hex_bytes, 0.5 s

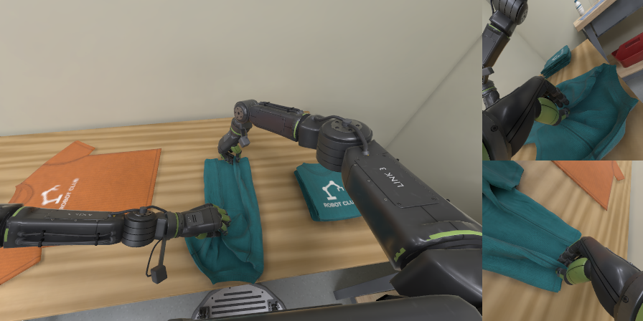R -23 565 473, 30 95 1, -95 30 -1, 4, tips 15 38 124, 21 57 126, 4 58 126, -13 59 123, -29 60 110. L -58 558 195, 33 94 12, -88 35 -31, 6, tips 15 -36 124, 21 -56 127, 3 -58 126, -14 -62 123, -29 -61 111. Base. Head -5 50. Camera 593, 0 77 64, 100 0 0

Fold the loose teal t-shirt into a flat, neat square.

8219157DA4DD7FE803C1D8007D67FE8008177F28018247F280A7FE7E78078107F77C98C17E25E881E86AA9B8008268017FC7C47F38067DF7FE8097E87EB80A7E07F6800800800800800
